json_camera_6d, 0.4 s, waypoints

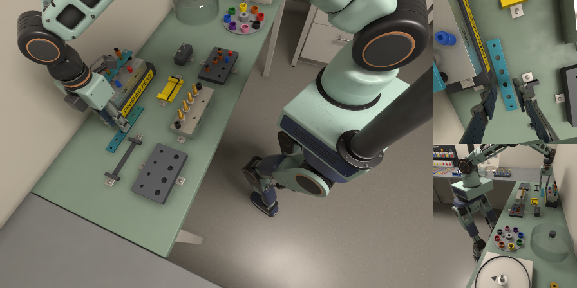R -292 -62 627, 5 44 90, 92 33 -22, 37. Camera 1430, -5 -44 -90
{"arm": {"position": [-0.292, -0.062, 0.627], "rotation": [0.395, -0.833, 0.387, 0.917, 0.335, -0.217], "gripper": 0.037}}

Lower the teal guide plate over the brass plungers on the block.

{"arm": {"position": [-0.291, -0.051, 0.651], "rotation": [0.398, -0.831, 0.388, 0.916, 0.339, -0.215], "gripper": 0.036}}
